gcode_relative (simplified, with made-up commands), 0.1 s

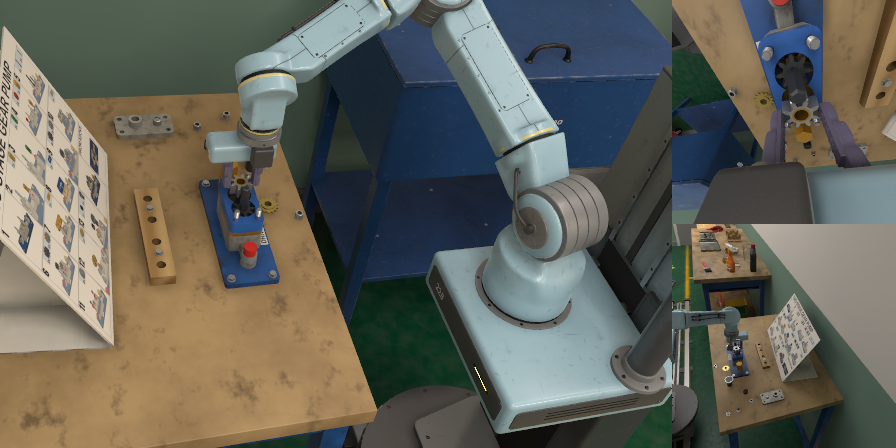R 488 -227 109, 0 0 -100, 100 0 0, 36. Camera 821 788 1071, -32 -65 -69, -94 28 17

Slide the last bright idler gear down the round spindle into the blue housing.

G91 G1 X0.0 Y-0.1 Z-2.6 A0.0 B0.0 C0.0 S0.2
